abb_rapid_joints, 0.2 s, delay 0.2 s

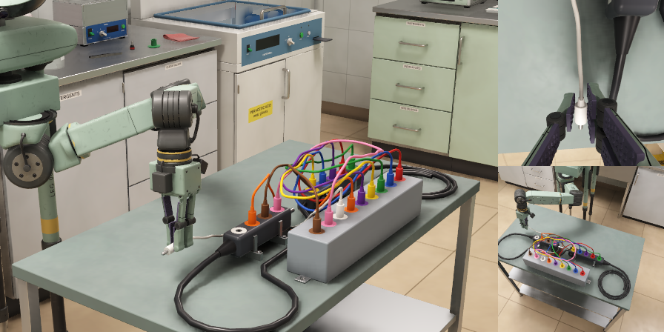R joints -42 111 77 93 70 96 -146, 743 -87 925, 8 -7 -99, 100 1 8, 14. Torso joints 531. Base. Camera 1685 -1161 1576, -55 76 -33, 81 59 1
MoveAbsJ [-42.2,110.7,76.5,92.7,69.8,95.7,-145.7], vmax, fine, tool0;
g_MoveTo 14.3;
Set_torso [530.6];
Set_base [0.0,0.0,0.0];

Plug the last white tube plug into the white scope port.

MoveAbsJ [-43.7,115.5,71.7,95.2,75.6,97.3,-135.2], vmax, fine, tool0;
g_MoveTo 0.4;
Set_base [0.1,0.2,0.0];
